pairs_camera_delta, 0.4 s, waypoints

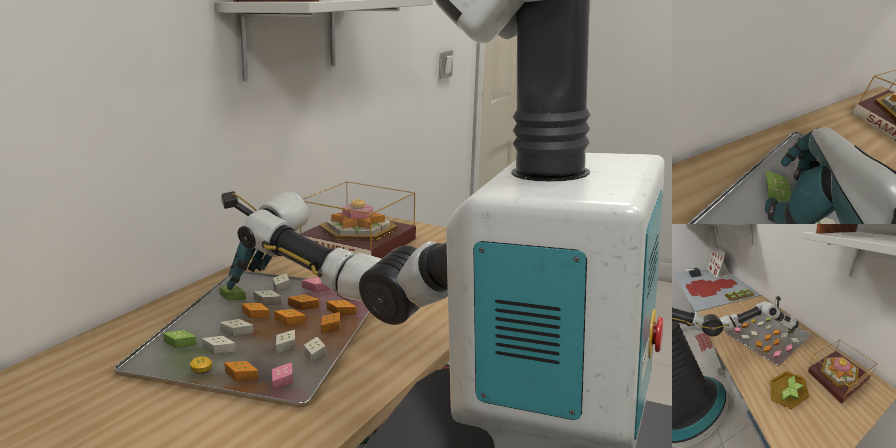R -210 107 1464, -48 84 24, -8 -32 94, 28, tips 15 17 124, 15 77 126, 6 43 74, -10 40 66, -21 39 60. Base. Camera 610, -2 -95 -32

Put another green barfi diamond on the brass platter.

position x=-1 y=+22 z=+9 rotation rx=-0.4 ry=-0.1 rz=+0.3 grip=+1 thumb thumb_x=+0 thumb_y=+0 thumb_z=+0 middle middle_x=+0 middle_y=+0 middle_z=-1 ring ring_x=+0 ring_y=+0 ring_z=-1 little little_x=+0 little_y=+0 little_z=+0 | base forward=+0 left=+0 turn_left=+0.0
